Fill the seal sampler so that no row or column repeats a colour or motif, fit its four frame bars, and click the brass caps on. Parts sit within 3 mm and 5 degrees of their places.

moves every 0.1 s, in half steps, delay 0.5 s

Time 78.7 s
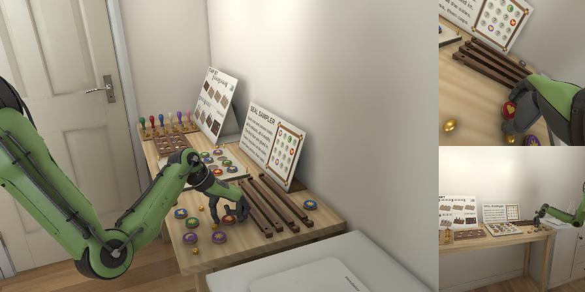C523 R502637446500600500599500516047t515516625i523578625m506578625r490540566e442608379

Rt500501500i500494500m500499500
Rt501504499i500498499m500499499
Rt501510498i500497499m500497499r500500499
Rt502516496i499495498m500494498r500500497
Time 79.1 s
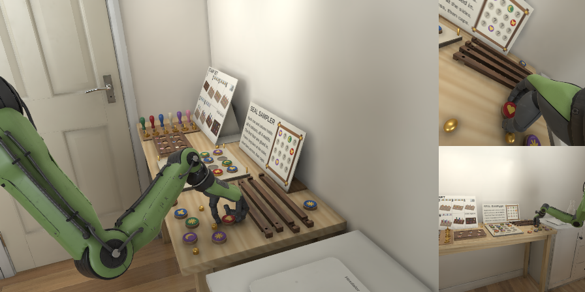C523 R502637446500600500599500516037t515520625i523572626m506571625r490540566e442608379

Rt502517496i499493498m500493498
R502498500r500500497
R502482500500504500500t501515497r500500497
R501460504
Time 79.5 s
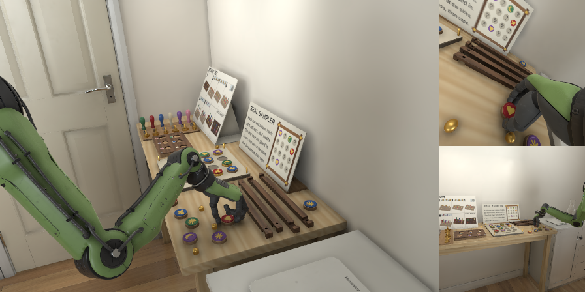C523 R502637446500600500599500516035t514519625i524569626m506570625r490540566e442608379

R499444523500498500500r500500497
R497438544500490500500
R494458562500480500500r500501497
R495480577500470500500
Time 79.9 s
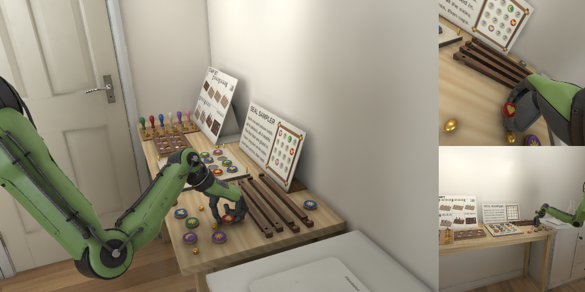C523 R502637446500600500599500516033t515522624i524569625m506570625r490541562e442607380

R493494583500466500500
R491498588500466500500r500501498
R491500594500468500500
R489500596502468500500
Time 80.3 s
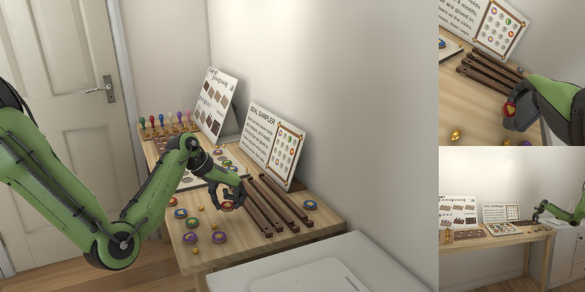C523 R502625453500600500598500520033t515522624i524569625m506570625r490541559e445606389

R481500598502468500500
R473500595500468500500
R462500592500466500500
R454500587502468500500
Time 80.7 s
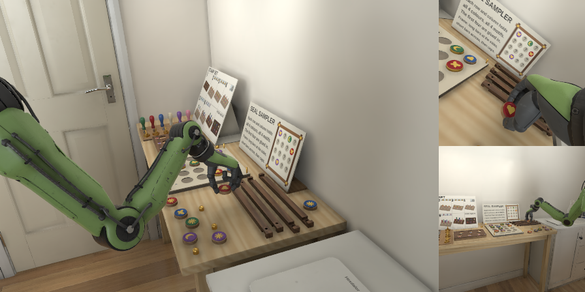C523 R500624471500600500590500544033t515522624i524569625m506570625r490542556e442606405

R450500586502468500500
R448500584502470500500
R447500582500472500500
R451500577500474500500
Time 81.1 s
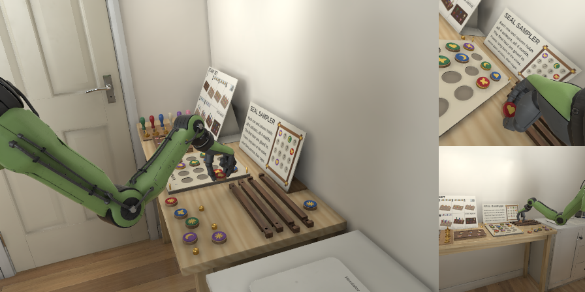C523 R496624492499600499576501565033t515522624i524569625m506570625r490542556e438602421

R458498564502478500500
R467500548502484500500
R483510526
R493520507
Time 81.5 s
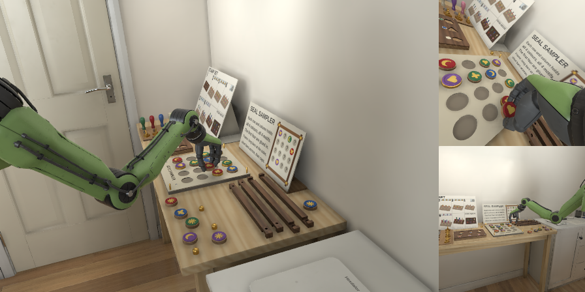C523 R485624510500600500559500581033t515522624i524569625m506570625r490542556e433597434

R498522498
R500516500
R500510500
hold
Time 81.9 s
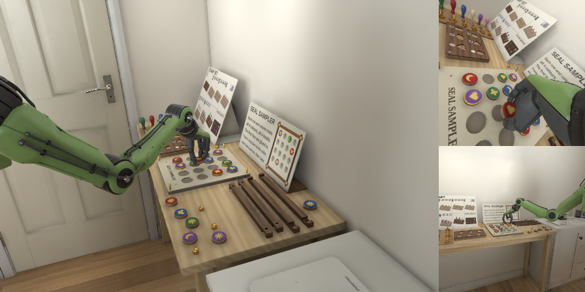C523 R477625523500600500546500589033t515522624i524569625m506570625r490542556e430593440

R500502500
hold
hold
R500506500
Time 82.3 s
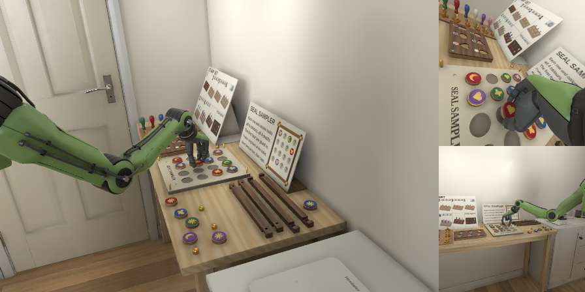C523 R476629523500600500547500589033t515522624i524569625m506570625r490542556e429594440

R500512500
R500516498
R500514498
R500512500
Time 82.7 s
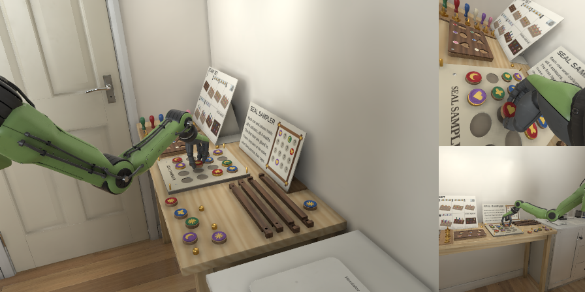C523 R476629523500600500547500588033t515522624i524569625m506570625r490542556e429594439

R500508500
R500506500
R500504500
hold
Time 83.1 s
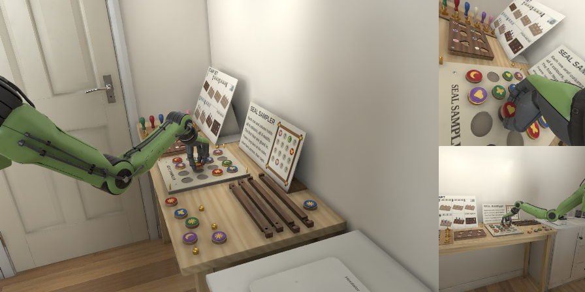C523 R476632523500600500547500588033t515522624i524569625m506570625r490542556e429595439

hold
R500500500t501511498i499494499m500494498r500501500
Rt500504500i500498500m500498500r500501500
Rt500499500i500501500m500501500r500499500
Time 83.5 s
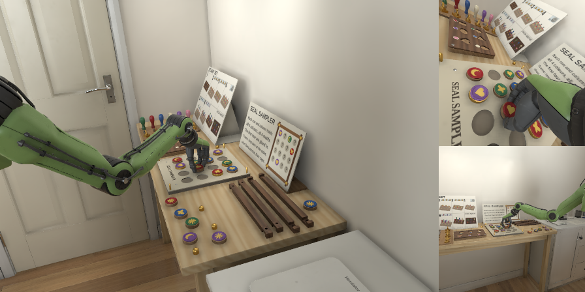C523 R476634523500600500547500588033t515522624i524569625m506570625r490542556e429595439

Rt500498500i500502500m500502500r500499500
Rt500497500i500504500m500504500
Rt500496500i500504500m500504500
Ri500505500m500505500r500499504
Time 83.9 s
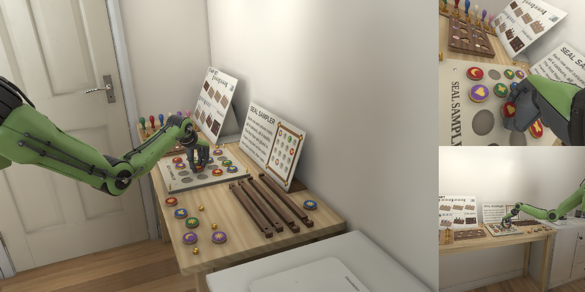C523 R476634523500600500547500588033t515522624i524570625m506570625r490543556e429595439

Rm500504500r500499506
Rr500500507
Ri500501500r500499506
R500496500r500499504
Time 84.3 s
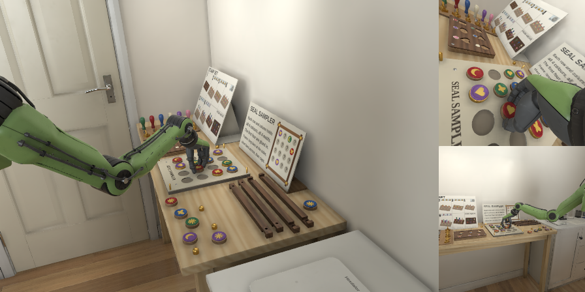C523 R476634523500600500547500588039t514519624i524573625m506573625r490542556e429595439

R500480498r500499503
R500462490
R499456467500504500500
R500462441500510500500
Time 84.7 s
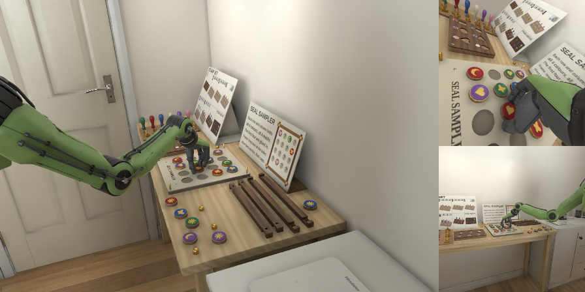C523 R476634523500600500547500588046t514516624i524577625m507577625r490541562e429595439

R500478418500514500500
R499492406498518500500
R500500398498520502500
R500502398498522500500
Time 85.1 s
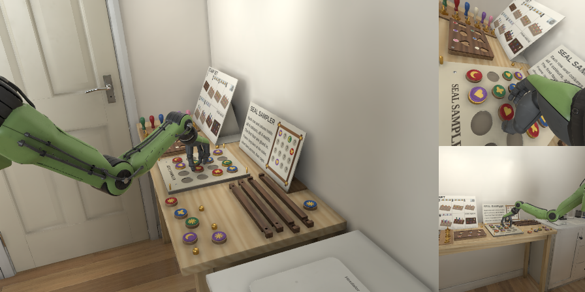C523 R476628521500600500547500588046t514516624i524577625m507577625r490540566e429596437

R500502398498524500500
R502502398498526500500
R502500398498528500500
R502500398498530500500
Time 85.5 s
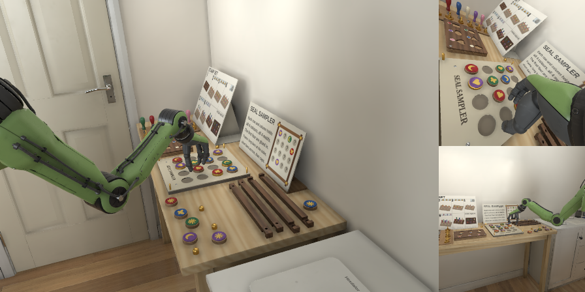C523 R476624503500600501557499582046t514516624i524577625m507577625r490540566e427606424

R500502398498530500500
R500502400498532500500
R501500404498532500500
R502500410498532500500
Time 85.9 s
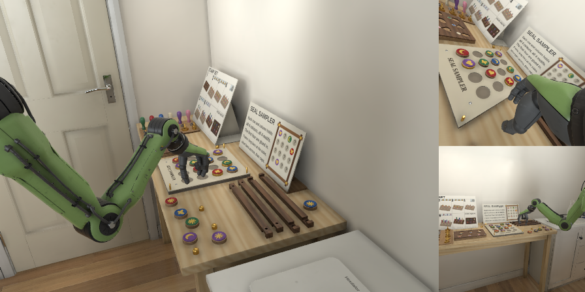C523 R477624481500600501571500570046t514516624i524577625m507577625r490540566e427612406

R502500428500526500500
R500502451500518500500
R501508473498510500500
R500514492498502500500
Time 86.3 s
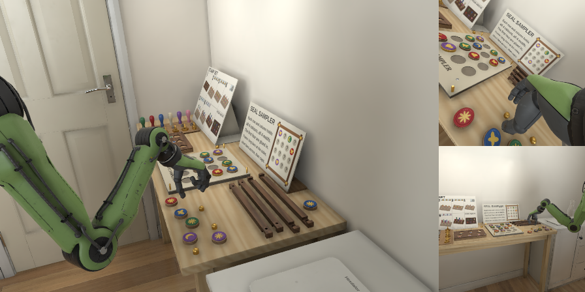C523 R477624459500600500585500552046t514516624i524577625m507577625r490540566e430614386

R502514500
R500510500
R500504500500498500500
R500502500
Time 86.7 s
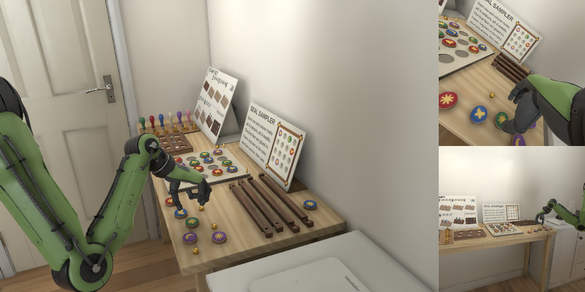C523 R477624445500600501593500537046t514516624i524577625m507577625r490540566e432612374

hold
hold
hold
R500522502500496500500t501498500i500502500m500502500
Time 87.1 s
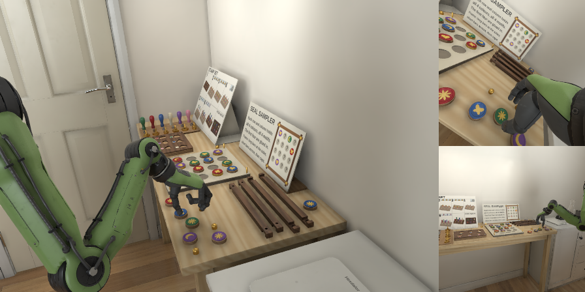C523 R477627445500600500593500537046t514516624i524577625m507577625r490540566e431612373

R500544502500492500500
R498550500500492500500
R498542500500494500500
R500526500
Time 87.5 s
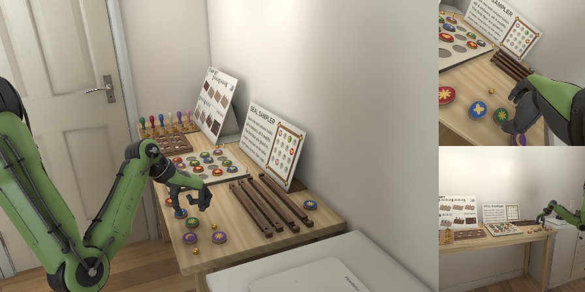C523 R477627445500600500593500537046t514516624i524577625m507577625r490540566e431612373

hold
R498502500500500500500i500501500
hold
Rt500505500i500496500m500496500
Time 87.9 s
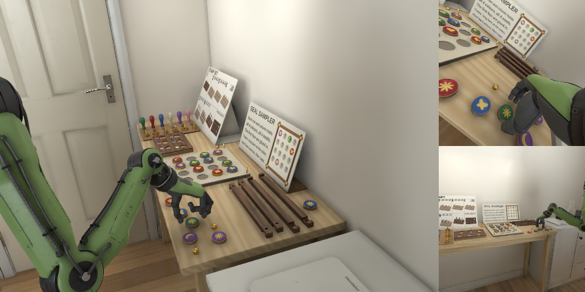C523 R477636445500600500591500542050t515514624i524579625m507579625r490540566e427613370

R500502500500500500500i500495500m500495500
Rt500505500
Rt500505500i500495500m500495500
Ri500495500m500495500
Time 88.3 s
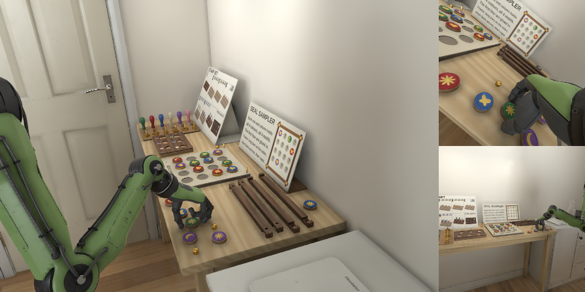C523 R477637445500600500590500543050t515514624i524579625m506579625r490540566e427613370

Rt500505500i500495500m500495500
Rt500505500i500495500m500495500
Rt500506500i500495500m500495500
Rt500502500i500495500m500499500
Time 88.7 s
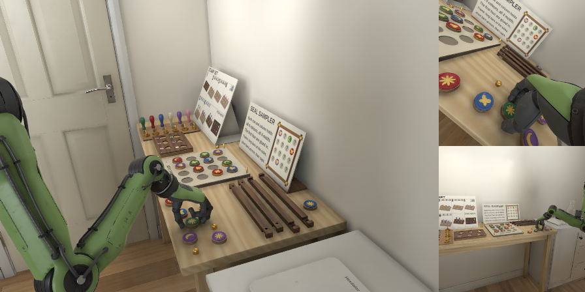C523 R477637445500600500590500543042t515517625i524575625m506574625r490540566e427613370

Rt500505499i500499499m500499499
Rt501511498i499497499m500497499r500500498
Rt501517497i499495499m500494498r500500497
R502500500t501517497i499494499m500493498
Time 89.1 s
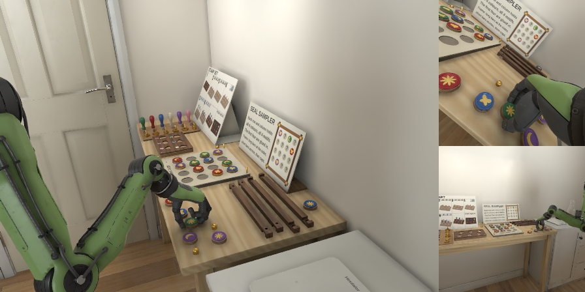C523 R477637445500600500590500543036t515518625i524569626m506569625r490540566e426613370

R502482500500504500500t501517497i499492499r500500497
R501462504i499492498m499492498r500500497
R496444521500500500500
R494440542500492500500r500500497
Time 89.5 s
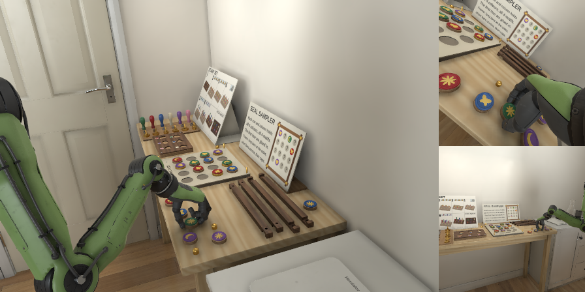C523 R477637445500600500590500543034t515519625i524568625m506568625r490540565e426613370

R492458563500480500500
R489480578500470500500t502516497r500501497
R487492584500468500500
R485498589502468500500
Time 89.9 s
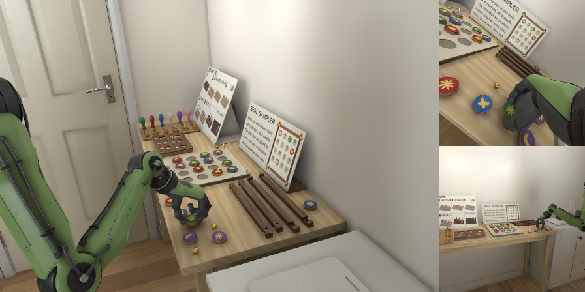C523 R477632446500600500591500541032t514521625i524568626m506568625r490540561e429613374

R486500593502468500500r500501499
R485500597500468500500
R485500597500468500500
R485500595500470500500r500501499
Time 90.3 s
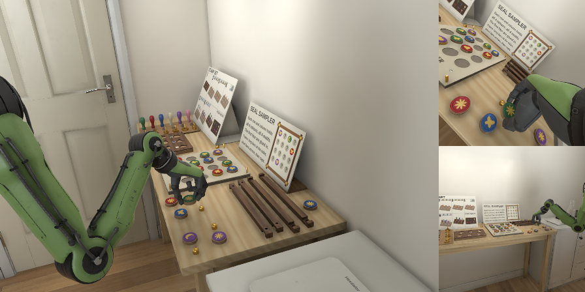C523 R475624460500600500583500556032t515520625i524568625m506568626r490541558e427614392

R484500593502474500500
R485500589502476500500
R487500574502482500500
R490500553502488500500
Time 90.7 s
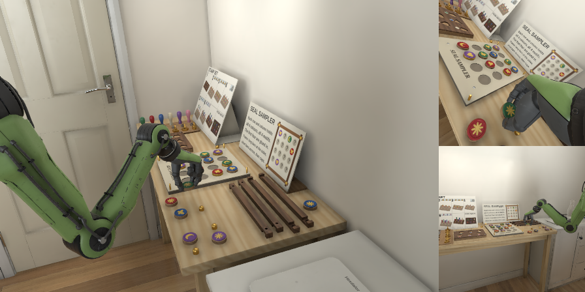C523 R472624481500600500567500574032t515520625i524568625m506568626r490542557e423612410

R495510527500494500500
R498520509
R498520500
R498516500
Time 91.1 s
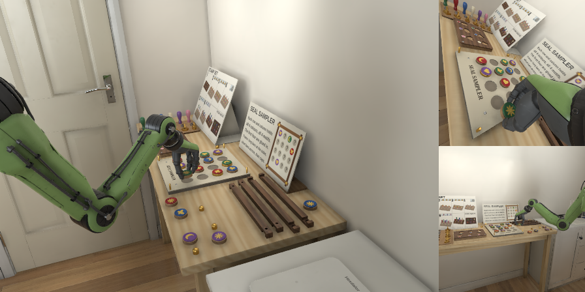C523 R469624500500600500551500586032t515520625i524568625m506568626r490543556e422607425

R500510500
hold
R500502500
hold
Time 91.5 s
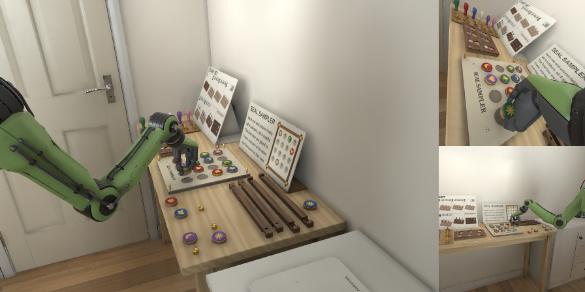C523 R468627505500600499547501588032t515520625i524568625m506568626r490543556e421606427

hold
hold
R500506500
R502512500
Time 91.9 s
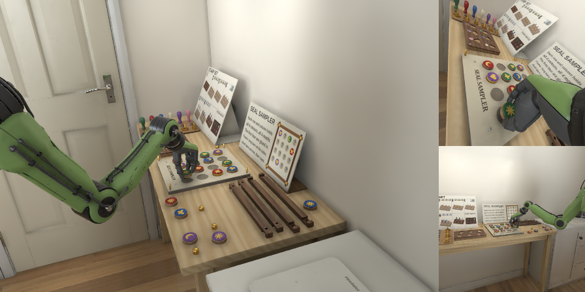C523 R468629506500600500548500588032t515520625i524568625m506568626r490543556e421606426

R502516500
R500516500
R500512500
R500508500t500516497m500492497
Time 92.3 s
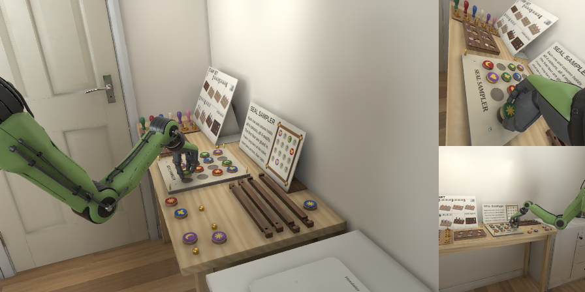C523 R468629506500600500548500588032t515520625i524568625m506568626r490543556e421607426

R500506500
hold
hold
R500500500
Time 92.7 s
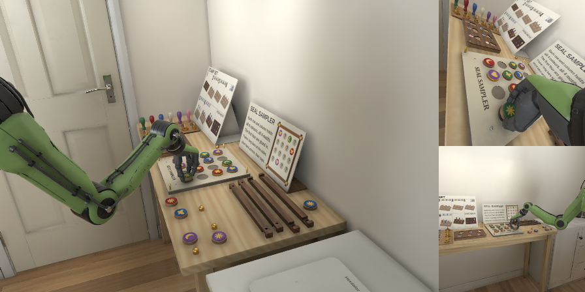C523 R468633506500600500548500588032t515520625i524568625m506568626r490543556e420607426

hold
hold
Rt501508499i499496499m500496499
Rt501500500i500499500m500499500
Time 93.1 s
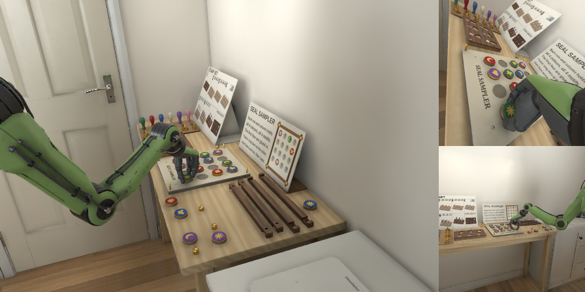C523 R468634506500600500548500588032t514520625i524568625m506568625r490543556e420607425

Rt500499500i500502500m500502500
Rt500498500i500503500m500503500
Rt500497500i500504500m500504500
Rt500494500i500508500m500508500r500499502
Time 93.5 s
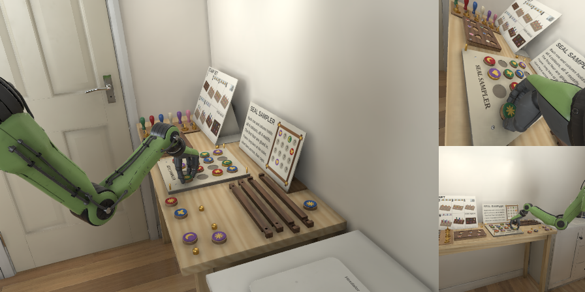C523 R468634506500600500548500588032t514520625i524568625m506568625r490543556e420607425

Rt500498500r500499505
Rr500499505
Rt501502500r500499506
Rr500499505
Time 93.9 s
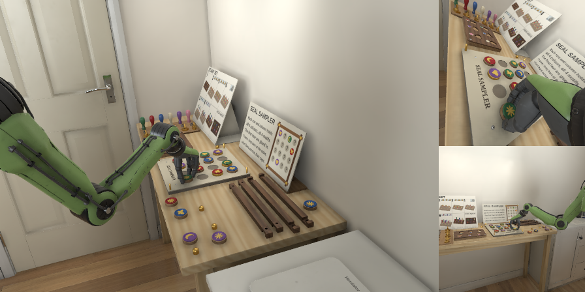C523 R468634506500600500548500588037t514518625i524570625m506570626r490543556e420607425

R500488498r500499504
R499468496
R500458478502504500500r500500501
R499458445500510500500
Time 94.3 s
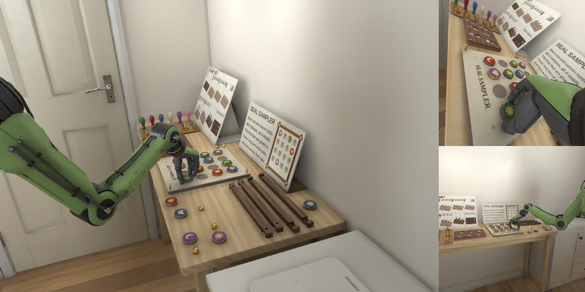C523 R468634506500600500548500588047t514515625i524577626m506577626r490542561e420607425

R497470417500516500500
R499486404500522500500
R498498398500524500500
R499502396498526500500
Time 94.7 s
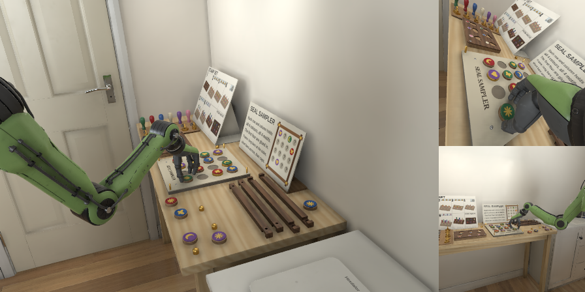C523 R468629505500600500548500588047t515516625i524578626m506577626r490540565e421607425

R500502398498526500500
R498502400498528500500
R498502411498526500500
R500500429498522500500
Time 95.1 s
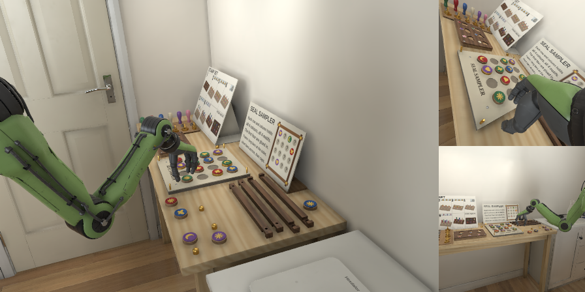C523 R468624487500600501559499580047t515516625i524578626m506577626r490541566e420613411

R501504455498514500500
R500512482
R501514496
R500512500
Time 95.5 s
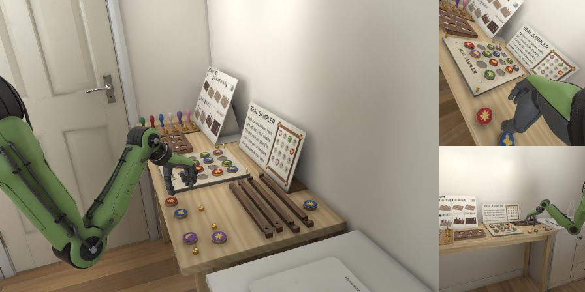C523 R467624465500600501574499567047t515516625i524578626m506577626r490541566e421616391

R500508500
hold
hold
hold
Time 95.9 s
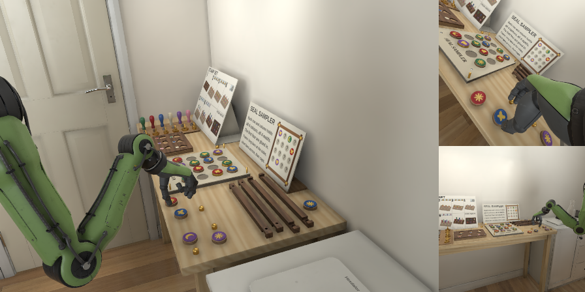C523 R467626457500600500579500561047t515516625i524578626m506577626r490541566e421616384

R500522502500498500500t500498500i500502500m500502500
R500544502500496500500
R498550500500496500500
R498542500500496500500
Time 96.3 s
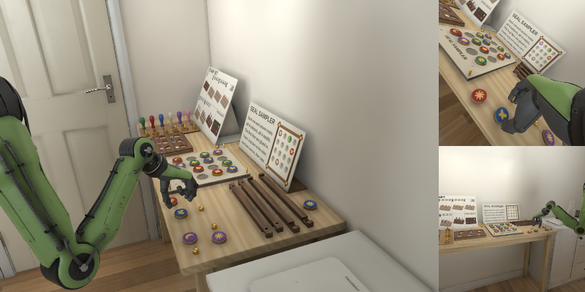C523 R467627457500600500579500561047t515516625i524578626m506577626r490541566e421616384

R500526500
hold
hold
Rt500505500i500496500m500496500
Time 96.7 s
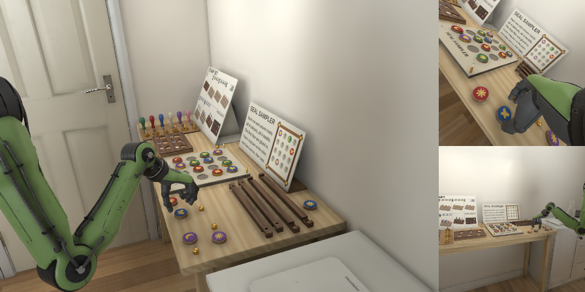C523 R467633457500600500578500562049t515515625i524579626m506579626r490541566e418617382

Ri500495500m500495500
Ri500495500
Rt500506500i500494500m500495500
Ri500494500m500495500
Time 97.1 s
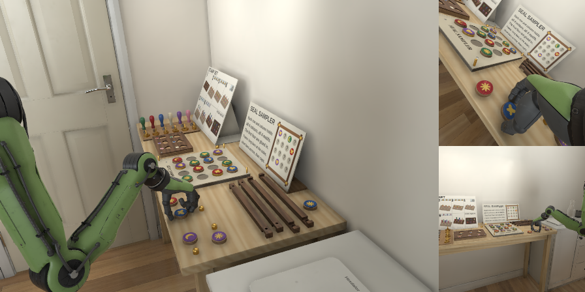C523 R467637457500600500577500563050t515514625i524579626m506579625r490541566e417617381

Rt500506500i500494500m500495500
Rt500507499i500494500m500495500
Rt501508499i500494500m500495500
Rt501503500i500494500m500498500
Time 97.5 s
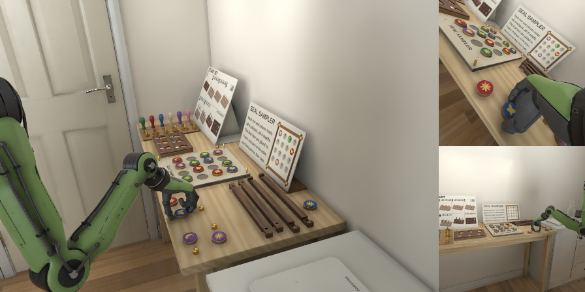C523 R467637457500600500577500563044t515516625i524575626m506574625r490541566e417617381

Rt501505499i499497499m500498499
Rt501511498i499496498m500496498r500500498
Rt501517496i499494497m500494497r500500497
R500500498t501518496i499493498
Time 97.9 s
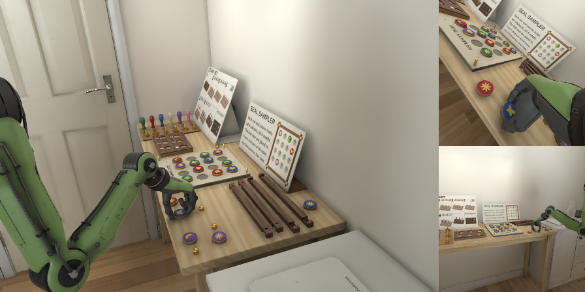C523 R467637457500600500577500563035t514519625i524569626m506569626r490541566e417617381

R502484500500502500500t501517497m500494498r500500497
R501464504i499492499m500493498r500500497
R500444520500498500500t501515497
R498440541500490500500r500500497
